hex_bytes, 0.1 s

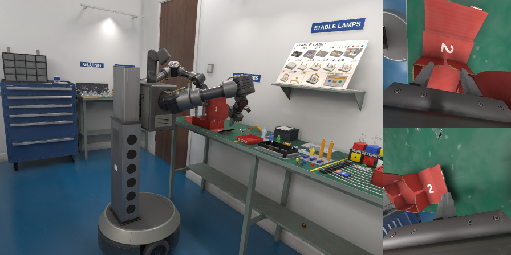R 293 346 1643, -16 87 46, 48 48 -74, 0. L 91 343 1944, 2 100 2, 81 -3 59, 62. Base. Camera 418, 2 23 97, 100 -7 0

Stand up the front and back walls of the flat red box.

81C83382A8197F07A7FFF800800800800800800702800800800
